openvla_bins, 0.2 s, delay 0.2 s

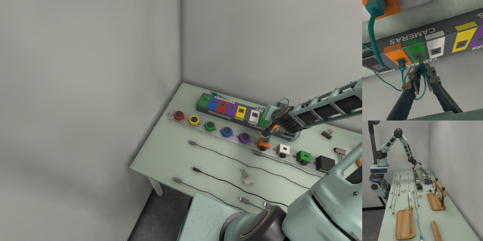R 420 -37 781, 27 -12 95, -92 -33 22, 14. Base. Camera 724, 0 -58 -82

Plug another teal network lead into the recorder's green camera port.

129 132 129 130 128 128 0 128 128 128
